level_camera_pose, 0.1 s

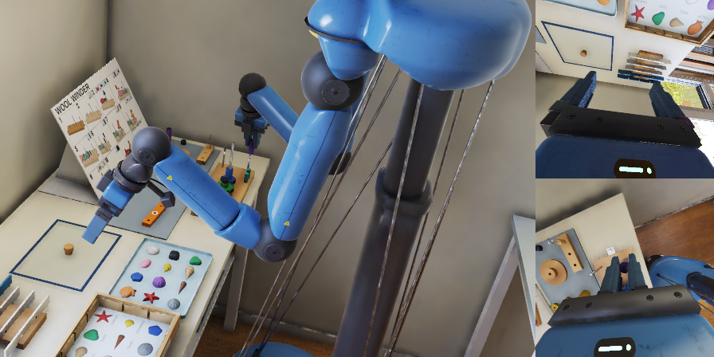R 95 941 1831, 13 94 32, 93 0 -37, 16. L -223 824 1154, -42 90 9, -20 0 -98, 94. Base. Camera 1071, 8 50 86, 99 -15 0
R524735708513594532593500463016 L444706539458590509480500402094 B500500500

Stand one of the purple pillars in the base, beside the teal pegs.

R524739708512594532593500463000
